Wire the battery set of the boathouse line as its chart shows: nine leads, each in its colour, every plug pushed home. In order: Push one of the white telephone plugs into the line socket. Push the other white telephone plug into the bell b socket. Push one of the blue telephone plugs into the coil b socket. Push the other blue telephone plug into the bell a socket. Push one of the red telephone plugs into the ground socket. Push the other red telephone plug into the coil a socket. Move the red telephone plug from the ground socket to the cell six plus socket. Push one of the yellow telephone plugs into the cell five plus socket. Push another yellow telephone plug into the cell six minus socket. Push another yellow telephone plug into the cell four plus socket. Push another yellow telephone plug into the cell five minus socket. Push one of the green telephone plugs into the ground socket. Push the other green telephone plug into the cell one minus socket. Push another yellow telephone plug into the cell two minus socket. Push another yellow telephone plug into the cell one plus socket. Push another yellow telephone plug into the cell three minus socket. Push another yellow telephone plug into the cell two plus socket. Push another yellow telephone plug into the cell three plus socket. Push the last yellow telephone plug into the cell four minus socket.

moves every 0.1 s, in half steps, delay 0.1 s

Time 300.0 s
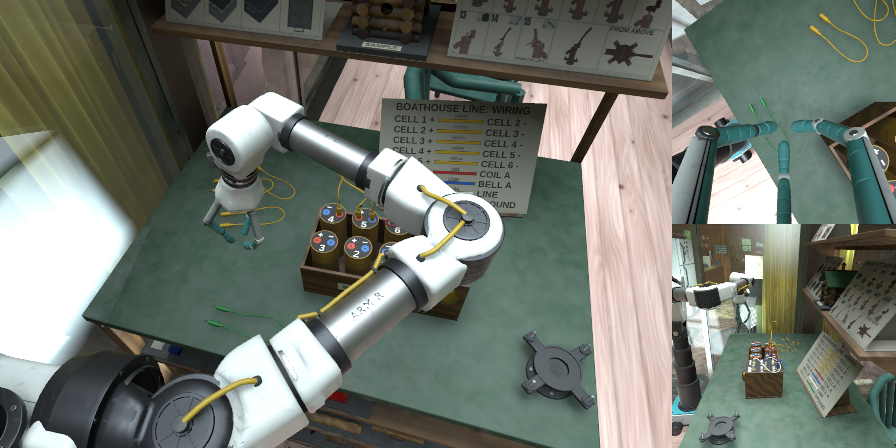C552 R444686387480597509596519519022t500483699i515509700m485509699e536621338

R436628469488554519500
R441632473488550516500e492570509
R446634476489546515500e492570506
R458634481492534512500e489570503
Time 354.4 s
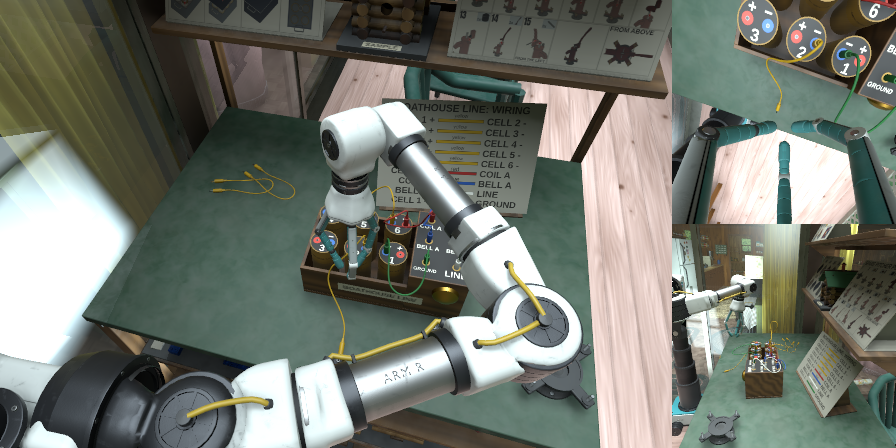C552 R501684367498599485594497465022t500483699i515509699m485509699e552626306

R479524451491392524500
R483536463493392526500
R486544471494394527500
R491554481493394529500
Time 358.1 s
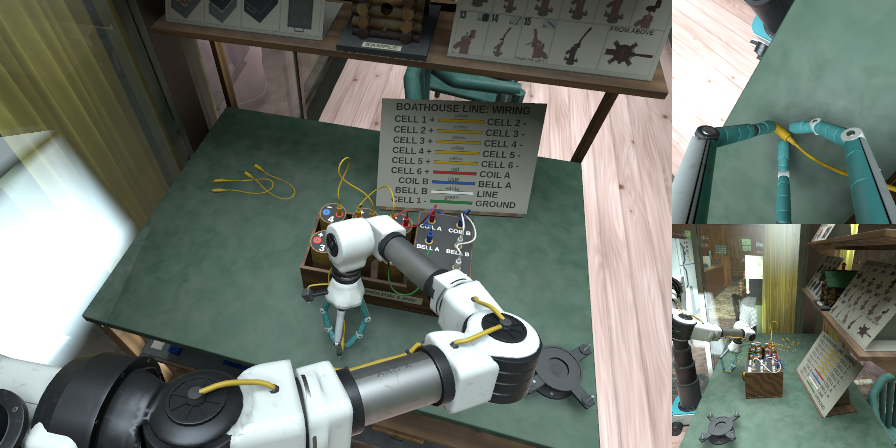C552 R496744355493594467521533592018t500482700i512507700m488506700e549648309

Ri495499500m506499500
Ri495499499m507500499
R498504496
hold
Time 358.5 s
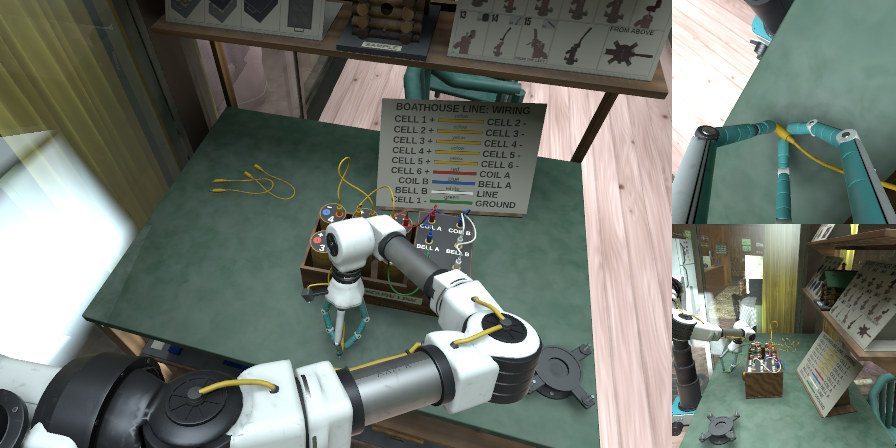C552 R496744355493594467521533592015t500482700i510505701m490505701e549648309

hold
Rt500504500i500500499m505500499
Rt500506500i501501499
Ri501502499
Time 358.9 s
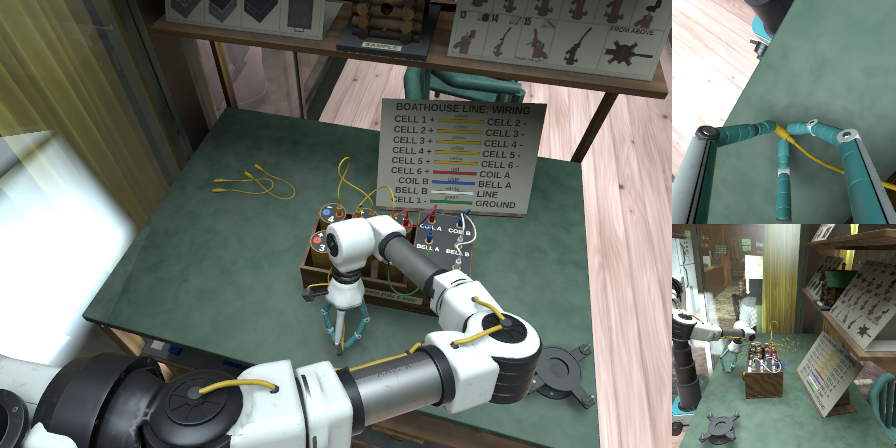C552 R496744355493594467521533592014t500482700i511506700m490506700e549648308

Rt500507498i499501498
Rt500508497i497500498
Ri495498499
hold
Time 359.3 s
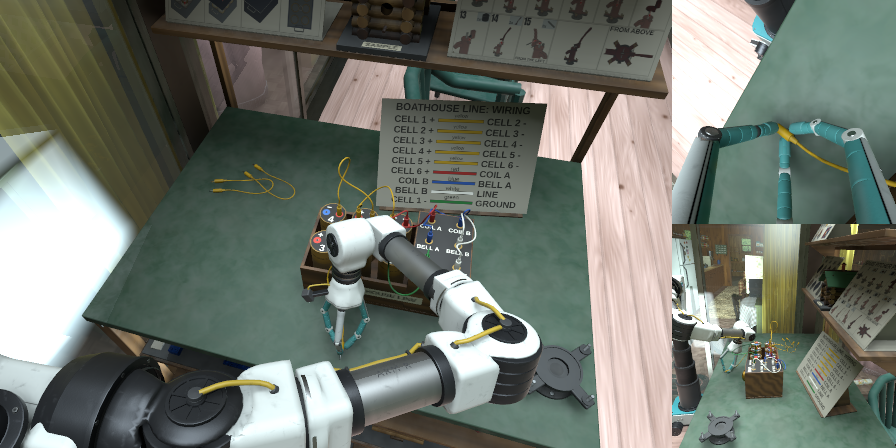C552 R496744354493594467521534592014t500486699i512508699m491506700e549648308

hold
hold
R497486489524492503500t500503499i496496498m506495497
R495470479548482503500t500506498i491494496m511493495
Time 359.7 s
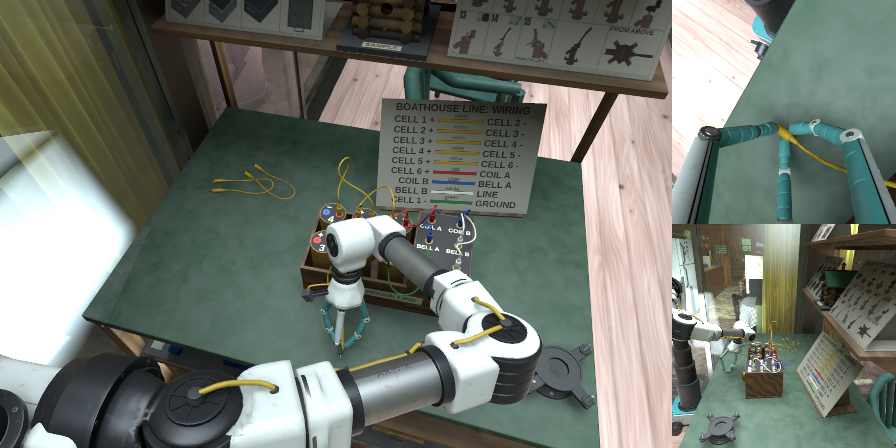C552 R496744354493594467521533592013t500486699i511507700m491506700e549648308

R496462469570476504500
R494466465575472501500i491496497
R494480468576472499500m510496497
R492492471576472496500
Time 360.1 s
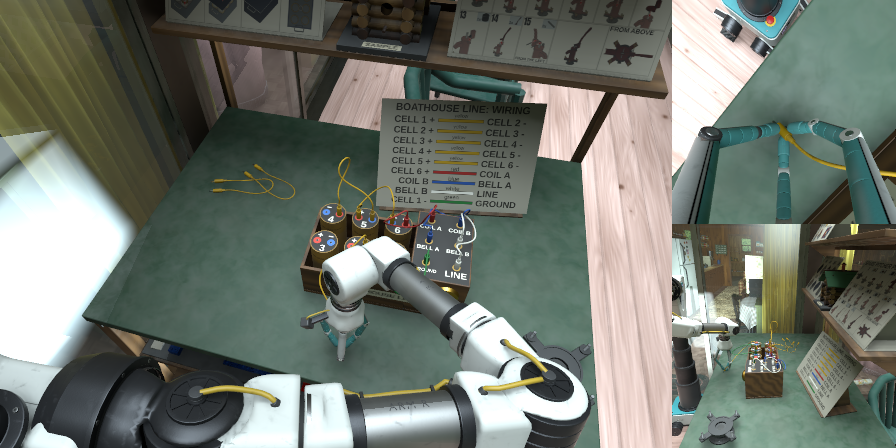C552 R496740352494600503507498600010t500487698i511505699m492504699e554641289

R493498469575474492500
R490502469570474491500
R490504478552482493500i490497497m510496496
R492508488
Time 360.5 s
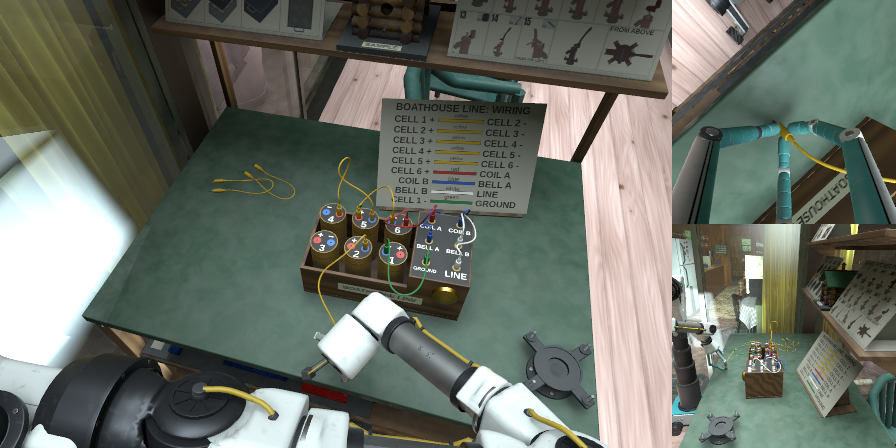C552 R496739350494590543492457590010t500488698i511505699m492505700e554631266

R495508490
R498508485
R500504479
R502504474t500502500i491497497m511495496
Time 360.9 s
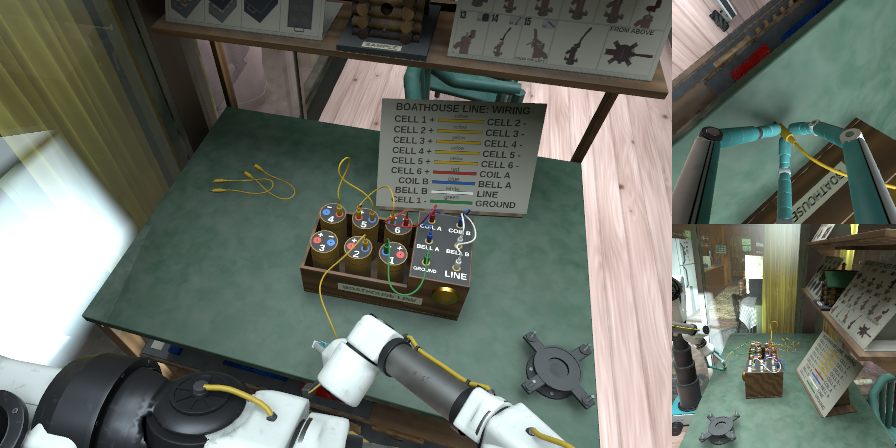C552 R495740349493586550489450586009t500489698i510507699m492506700e553629260

R503504476i490497497
R502502477i490496497
R501494482
R499484489497500500500t500500499i493498498m507498498
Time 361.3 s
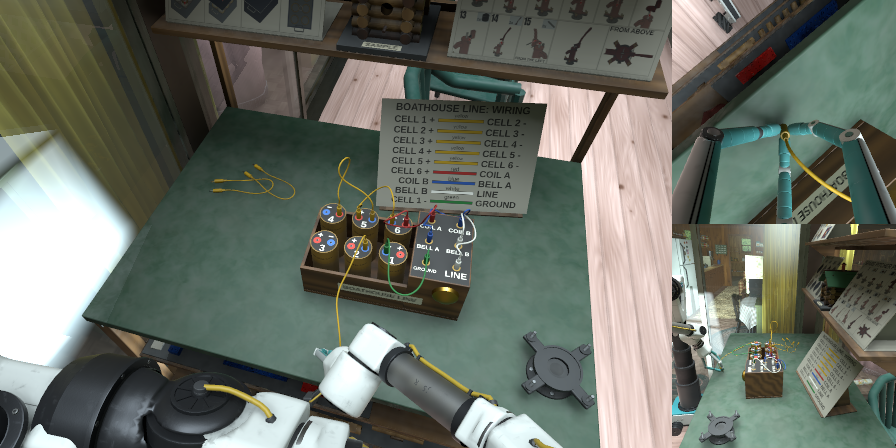C552 R496740345494586550489450586008t500488698i509506699m493505699e552627258

R499468499489500498500
R497456506477500495500
R494454513469500496500t500501501i493497498
R494460513466498496500
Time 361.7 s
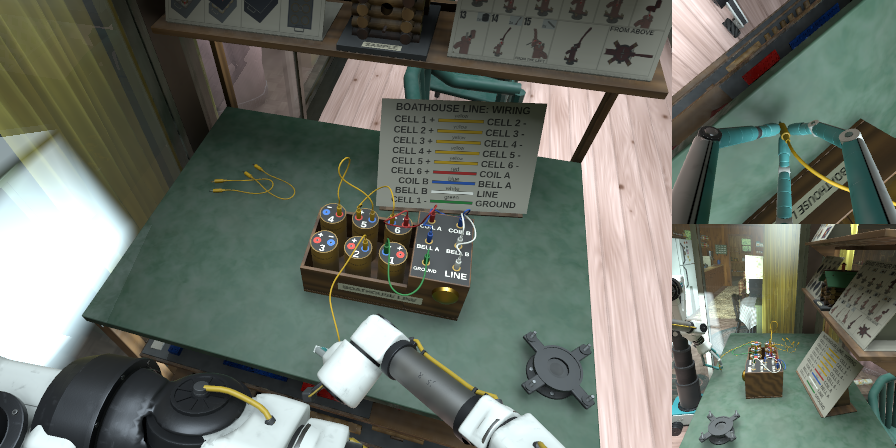C552 R496735344495590543489457589009t500488698i509506699m493504699e552625256

R493472510474498498500t500501500
hold
hold
hold
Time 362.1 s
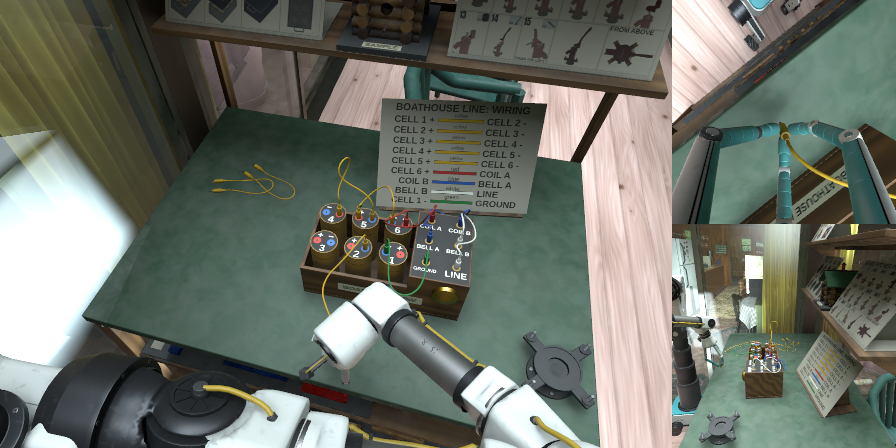C552 R496731345496595530487469594009t500487698i510506699m493504700e553628262

Ri493497497
hold
hold
Rm507499498
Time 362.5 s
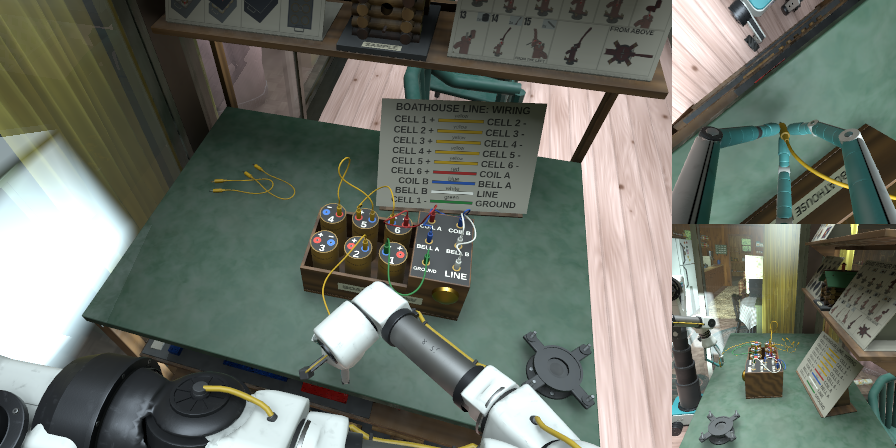C552 R496731345496595530487469594008t500487698i509506699m493504700e553628262

R497496500500504500500
R497482503497516503500
R498464509492534509500
R498440514485558513500t500502499
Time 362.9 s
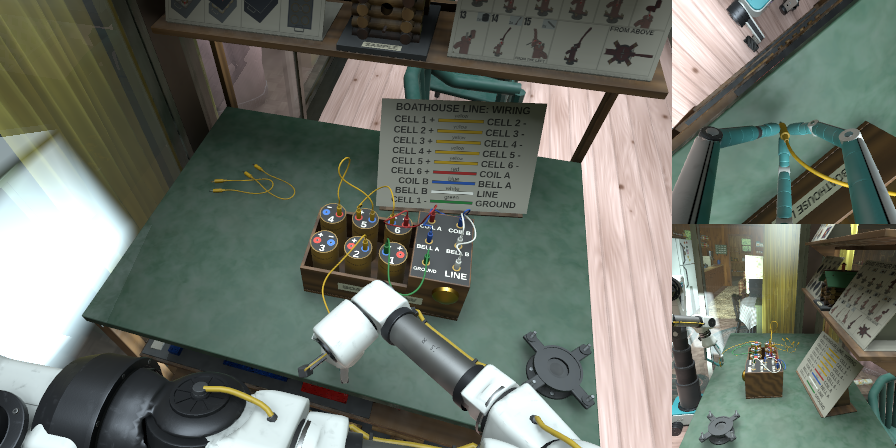C552 R496730345496595530492470595009t500487698i509506699m493504700e554628262

R498420520481580518500i492497497
R497404524477596519500m508498497
R497398524477604519500t500502500
R497396524475606515500t500503500i491496497m509498497
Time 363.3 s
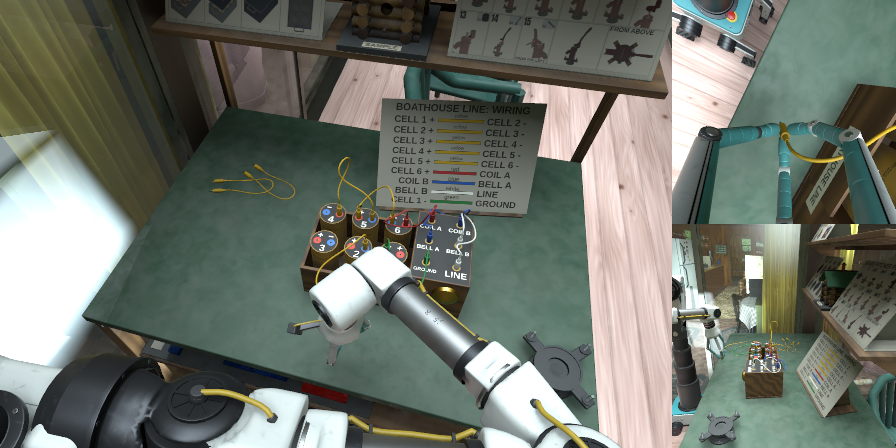C552 R496717348498598521538482591008t500488698i509506699m493504699e554629266

R497398527476608511500e506504568
R499404534478608510500t500503499e504502576
R499412543479610505500t500505498i492495497m509494496e501498585
R501424552480610504500
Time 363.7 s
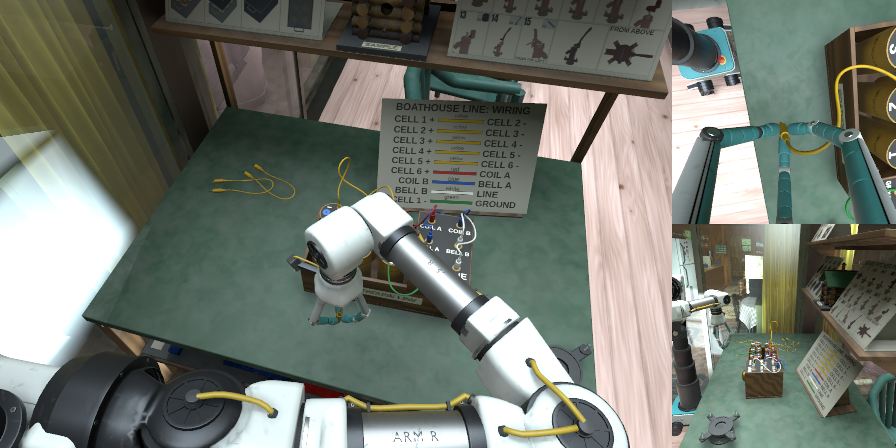C552 R496701352499600508585497553008t500488698i509506699m493504699e555631278

R501432561480612501500
R502446572482612499500
R504456582484612496500t500502500i494497499m507497498
R504468593484612494500e479500597
